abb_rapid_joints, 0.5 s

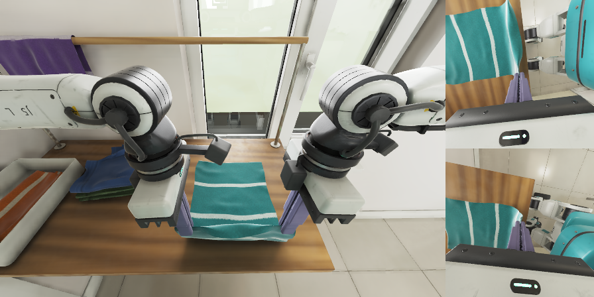R joints 115 43 -102 129 -66 80 -10, 301 -129 128, -10 7 -99, -99 -2 10, 3. L joints 101 33 -87 125 -72 88 4, 298 73 129, -9 -7 -99, -100 -2 9, 3. Torso joints 272. Base. Head 0 42. Camera 154 0 468, 74 0 -67, 0 -100 0
T_ROB_R: MoveAbsJ [115.2,43.4,-102.1,128.7,-66.1,80.2,-9.7], vmax, fine, tool0;
T_ROB_R: g_MoveTo 2.5;
T_ROB_L: MoveAbsJ [101.1,32.9,-86.8,125.1,-72.0,87.6,3.8], vmax, fine, tool0;
T_ROB_L: g_MoveTo 2.6;
Set_torso [272.3];
Set_base [0.0,0.0,0.0];
Set_head [0.0,42.0];

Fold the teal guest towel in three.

T_ROB_R: MoveAbsJ [107.7,38.9,-104.2,111.8,-63.0,83.8,-22.2], vmax, fine, tool0;
T_ROB_R: g_MoveTo 0.0;
T_ROB_L: MoveAbsJ [96.0,30.5,-89.9,108.4,-69.0,90.2,-10.9], vmax, fine, tool0;
T_ROB_L: g_MoveTo 0.0;
Set_base [-0.1,0.0,0.0];
Set_head [-0.1,42.0];
